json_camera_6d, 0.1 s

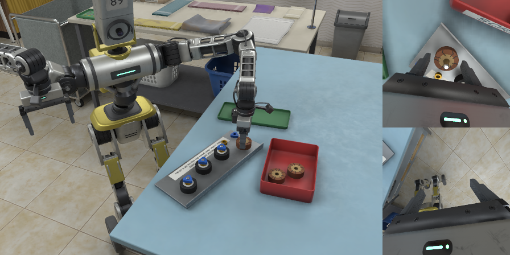R -423 -9 1087, 5 81 59, -89 30 -34, 110. L 200 43 1353, 4 81 59, -24 58 -78, 74. Base. Camera 891, -5 -81 -59
{"right": {"position": [-0.423, -0.009, 1.087], "rotation": [0.453, 0.506, -0.734, -0.890, 0.300, -0.343], "gripper": 0.110}, "left": {"position": [0.200, 0.043, 1.353], "rotation": [0.969, 0.108, -0.223, -0.243, 0.577, -0.780], "gripper": 0.074}, "base": [0.000, 0.000, 0.000]}

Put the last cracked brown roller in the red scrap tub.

{"right": {"position": [-0.423, -0.009, 1.087], "rotation": [0.453, 0.506, -0.734, -0.890, 0.300, -0.343], "gripper": 0.110}, "left": {"position": [0.200, 0.051, 1.359], "rotation": [0.969, 0.108, -0.223, -0.243, 0.577, -0.780], "gripper": 0.074}, "base": [0.000, 0.000, 0.000]}
